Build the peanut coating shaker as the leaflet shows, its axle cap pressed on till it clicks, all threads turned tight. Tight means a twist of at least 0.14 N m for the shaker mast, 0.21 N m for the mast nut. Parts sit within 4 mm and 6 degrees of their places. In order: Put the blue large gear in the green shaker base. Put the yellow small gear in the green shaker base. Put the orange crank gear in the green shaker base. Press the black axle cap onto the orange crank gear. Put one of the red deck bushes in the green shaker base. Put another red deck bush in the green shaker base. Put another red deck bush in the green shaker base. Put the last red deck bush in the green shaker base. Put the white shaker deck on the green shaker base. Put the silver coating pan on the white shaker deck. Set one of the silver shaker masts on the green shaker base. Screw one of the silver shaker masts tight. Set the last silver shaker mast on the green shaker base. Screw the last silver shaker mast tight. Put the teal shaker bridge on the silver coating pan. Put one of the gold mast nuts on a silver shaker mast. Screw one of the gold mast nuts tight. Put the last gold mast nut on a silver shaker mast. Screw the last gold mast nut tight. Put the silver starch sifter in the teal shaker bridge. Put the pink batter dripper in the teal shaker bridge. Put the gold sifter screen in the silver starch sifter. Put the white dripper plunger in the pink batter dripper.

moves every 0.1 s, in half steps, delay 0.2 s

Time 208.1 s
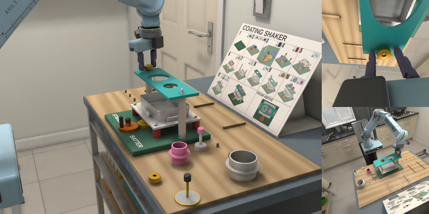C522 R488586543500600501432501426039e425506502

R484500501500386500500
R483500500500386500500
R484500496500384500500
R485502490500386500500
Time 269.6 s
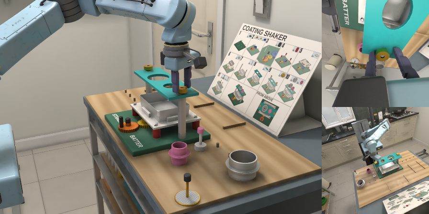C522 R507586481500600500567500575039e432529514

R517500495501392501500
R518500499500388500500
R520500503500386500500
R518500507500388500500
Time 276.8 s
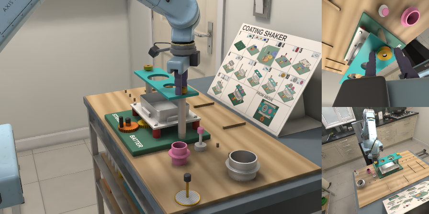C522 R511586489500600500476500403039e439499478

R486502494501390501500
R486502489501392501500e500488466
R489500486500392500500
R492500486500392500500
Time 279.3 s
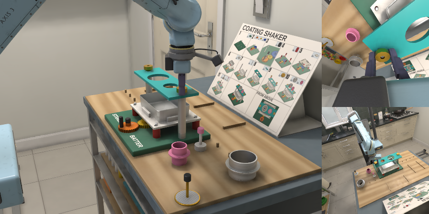C522 R510586480500600500502500600029e447498445

R494498503500546500500
R490498504500588500500
R487498507500606500500
R489498508500610500500
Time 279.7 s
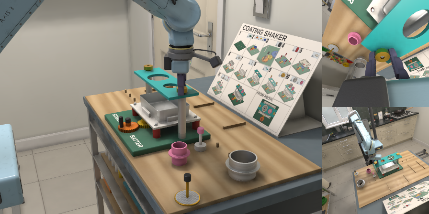C522 R509586481500600500525500597029e446497446

R491498511500612500500
R493498513500610500500e484492544
R496498516500610500500
R498496516499612499500
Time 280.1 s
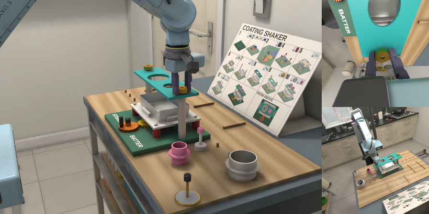C522 R507587482500600501588500547029e443495453

R501496516499610499500
R503496514499612499500
R505496514500610497500
R507496513500612497500
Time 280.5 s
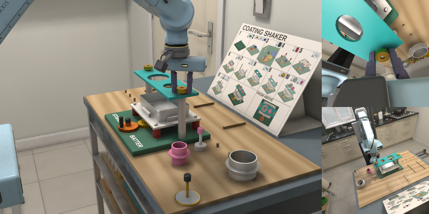C522 R506587485500600500594500467029e440495462

R510496510500610500500
R510496507500612500500
R511496506500614500500
R511498503500612500500
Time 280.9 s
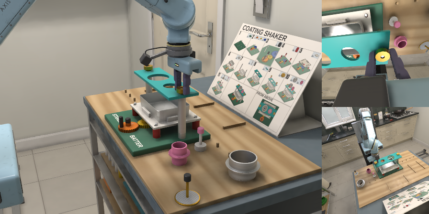C522 R509586487500600501540500408030e439496470

R513498502500612500500
R511498497500614500500
R510500496501614499500e497522542
R510500493501612499500
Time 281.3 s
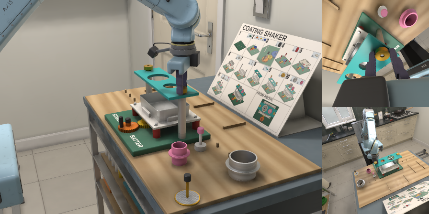C522 R511586487500600500459500409029e439499478

R507500490500612500500
R506500489501614499500
R502500487501616499500
R497500486501610499500
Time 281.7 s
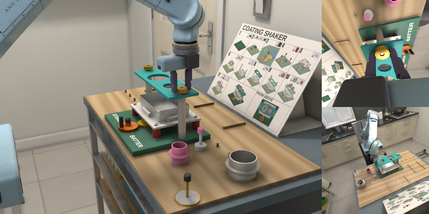C522 R513586486500600500405500469029e438504486

R493500484500612500500
R489500486501612501500
R486500491503614500500
R483500494501614499500e488534548
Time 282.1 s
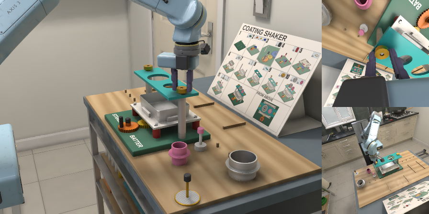C522 R514586482500600500413500549029e437509494

R482500498500614500500
R480502503501612501500
R480502508503612500500
R483502511501602499500
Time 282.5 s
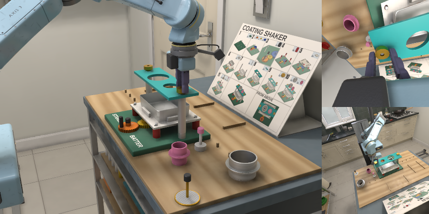C522 R511586480500600500479500598029e435516502

R489502514501568499500
hold
hold
hold
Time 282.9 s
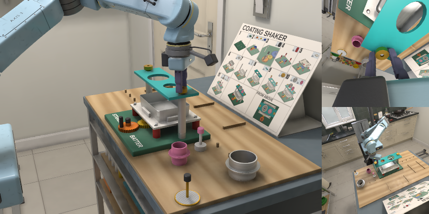C522 R508586480501600499537500593028e433523510

R496504510501518501500
R494502511503534500500
R497502511503528500500
hold
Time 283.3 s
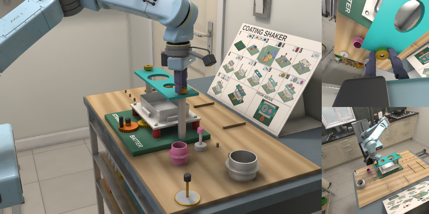C522 R508586480501600499545500589028e433524511

hold
R500502508501502501540
R500502508501502501540
R501504507503500500540
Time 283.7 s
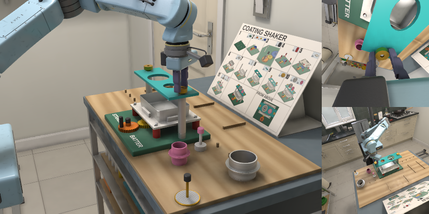C522 R508586480501600500552500585028e432526512

R501504507503500500535
hold
R500504508501498501500
R501502507
